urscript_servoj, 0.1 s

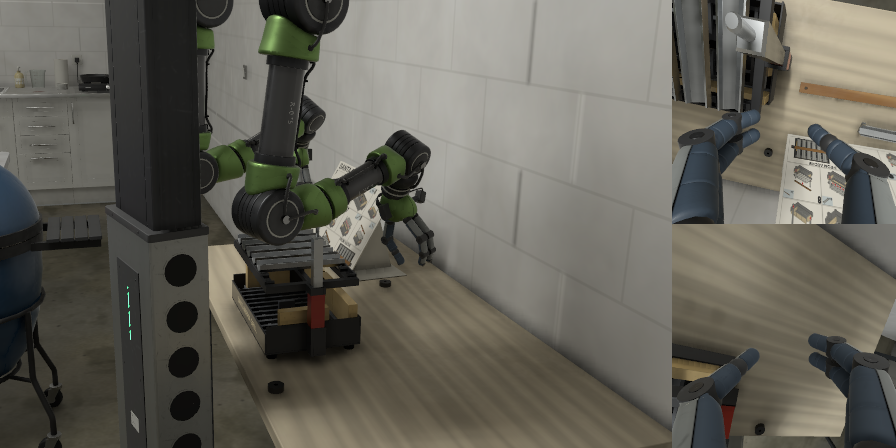R joints -5 -17 126 25 -101 87, 380 -188 229, 22 -24 -94, 15 -95 28, 54, tips 0 -36 145, 12 35 147, -12 35 147. L joints 5 -10 125 -35 -103 -116, 380 293 255, -4 -9 -100, 17 98 -10, 52, tips 0 35 145, 12 -34 146, -12 -34 147. Torso joints 830. Base. Camera -630 -1389 728, 54 80 -26, 83 -56 2
servoj([-0.0802, -0.2985, 2.2051, 0.4387, -1.7714, 1.5214]) # right
rq_move(146) # right
set_thumb([0.000, -0.036, 0.145]) # right
set_index([0.012, 0.035, 0.147]) # right
set_middle([-0.012, 0.035, 0.147]) # right
servoj([0.0803, -0.1819, 2.1808, -0.6030, -1.8011, -2.0332]) # left
rq_move(150) # left
set_thumb([0.000, 0.035, 0.145]) # left
set_index([0.012, -0.034, 0.146]) # left
set_middle([-0.012, -0.034, 0.147]) # left
set_torso([0.830])
set_base([0.000, 0.000, 0.0000])

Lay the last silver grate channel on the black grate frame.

servoj([-0.0884, -0.2960, 2.2048, 0.4357, -1.7710, 1.5294]) # right
servoj([0.0873, -0.1803, 2.1770, -0.5996, -1.7966, -2.0372]) # left
set_thumb([0.000, 0.035, 0.146]) # left
set_middle([-0.012, -0.034, 0.146]) # left
set_base([0.003, 0.010, 0.0108])
